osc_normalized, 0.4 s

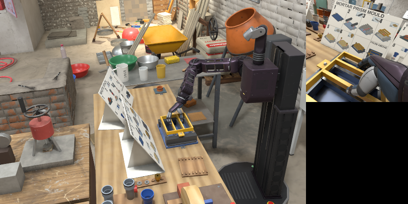R 529 78 88, -9 41 -91, 98 21 -1, 51, tips 13 7 105, 17 71 105, 3 72 105, -11 71 102, -23 71 92. Base. Camera 640 1540 1031, 1 -88 -48, -100 2 -6

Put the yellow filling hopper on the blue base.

[-0.004, 0.001, -0.043, 0.000, 0.000, 0.000, 0.10, 0.000, 0.000, 0.000, 0.000, 0.000, 0.000, 0.000, 0.000, 0.000, 0.000, 0.000, 0.000, 0.003, -0.006, -0.003, 0.000, 0.000, 0.000]
